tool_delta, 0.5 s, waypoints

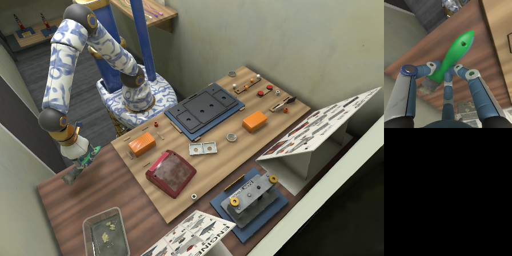R -425 749 432, 0 100 1, 91 0 -42, 9, tips 0 -24 146, 4 5 145, -6 4 145. Base. Camera 1574, -2 79 62, 100 2 0

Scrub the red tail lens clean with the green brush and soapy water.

R478545406496516530530t500536478i464476458m536478460 B500500500
